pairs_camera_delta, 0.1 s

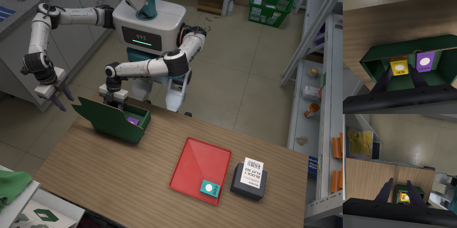R -462 -46 1014, 2 52 86, 37 -80 48, 48. L -288 21 1142, -15 82 55, 93 30 -21, 58. Base. Camera 1004, -1 -54 -84

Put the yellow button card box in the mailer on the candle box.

R: position x=+0 y=+0 z=+0 | L: position x=+0 y=+0 z=+0 grip=+6
